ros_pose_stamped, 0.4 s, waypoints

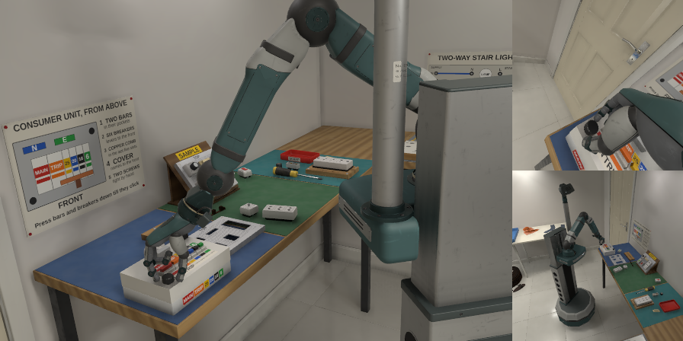R 113 579 81, -10 3 -99, 26 97 0, 21, tips 15 22 125, 16 71 125, 6 44 74. Base. Camera -791 500 586, 94 -13 -31, -15 -99 -6
pose: {position: {x: 0.1133, y: 0.5789, z: 0.0809}, orientation: {x: -0.130, y: -0.990, z: -0.009, w: 0.051}}
gripper: {position: 0.0206}
thumb: {thumb_x: 0.0152, thumb_y: 0.0219, thumb_z: 0.1245}
index: {index_x: 0.0156, index_y: 0.0713, index_z: 0.1254}
middle: {middle_x: 0.0060, middle_y: 0.0437, middle_z: 0.0737}
base: {forward: 0.0000, left: 0.0000, turn_left: 0.000}

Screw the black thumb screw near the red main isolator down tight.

pose: {position: {x: 0.1097, y: 0.5783, z: 0.0811}, orientation: {x: 0.140, y: -0.979, z: -0.021, w: -0.146}}
gripper: {position: 0.0203}
thumb: {thumb_x: 0.0149, thumb_y: 0.0218, thumb_z: 0.1247}
index: {index_x: 0.0156, index_y: 0.0710, index_z: 0.1253}
middle: {middle_x: 0.0060, middle_y: 0.0438, middle_z: 0.0741}
